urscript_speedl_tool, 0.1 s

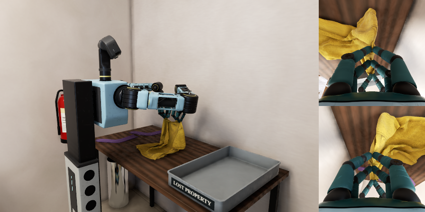R 129 361 1436, -3 95 31, -75 19 -63, 0, tips 18 -7 132, 19 8 132, -19 5 131, -19 -5 131. L 51 361 1525, 30 95 -8, 76 -19 63, 0, tips 18 9 131, 19 -7 132, -19 -8 131, -19 3 131. Base. Camera 562, 0 18 98, 100 0 0

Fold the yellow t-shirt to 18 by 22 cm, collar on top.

speedl(in_tool([0.056, -0.093, 0.178, 0.22, 0.02, -0.09]), a=5) # right
rq_move(255) # right
set_thumb([0.000, 0.000, 0.000]) # right
set_index([0.000, 0.000, 0.000]) # right
set_middle([0.000, 0.000, 0.000]) # right
set_ring([0.000, 0.000, 0.000]) # right
speedl(in_tool([0.058, 0.090, 0.188, -0.25, 0.05, 0.09]), a=5) # left
rq_move(255) # left
set_thumb([0.000, 0.000, 0.000]) # left
set_index([0.000, 0.000, 0.000]) # left
set_middle([0.000, 0.000, 0.000]) # left
set_ring([0.000, 0.000, 0.000]) # left
set_base([0.000, 0.000, 0.00])
